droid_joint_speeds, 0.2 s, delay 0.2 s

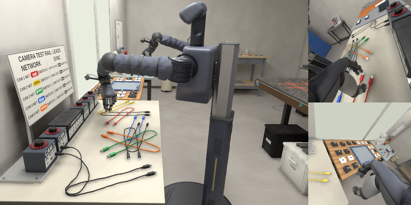R joints 100 72 -78 119 -114 97 -102, 497 -359 299, 4 6 -100, 82 -58 0, 33, tips 15 22 125, 24 71 125, 6 71 125, -10 40 66, -21 39 60. L joints 94 10 -114 65 -69 107 17, 528 129 100, 4 5 -100, 81 -58 0, 34, tips 15 -22 124, 24 -71 126, 6 -71 126, -10 -40 66, -21 -39 60. Torso joints 675. Base. Camera -194 1179 544, 35 -88 -31, -93 -38 1

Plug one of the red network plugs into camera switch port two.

[0.00, 0.00, 0.00, 0.00, 0.00, 0.00, 0.00, 0.65, 0.000, 0.000, 0.000, 0.000, 0.000, 0.000, 0.000, 0.000, 0.000, 0.000, 0.000, 0.000, 0.000, 0.000, 0.000, -0.17, 0.15, 0.13, -0.22, 0.38, -0.21, 0.85, 0.65, 0.000, 0.000, 0.000, 0.000, 0.000, 0.000, 0.000, 0.000, 0.000, 0.000, 0.000, 0.000, 0.000, 0.000, 0.000, 0.000, 0.000, 0.000, 0.00]
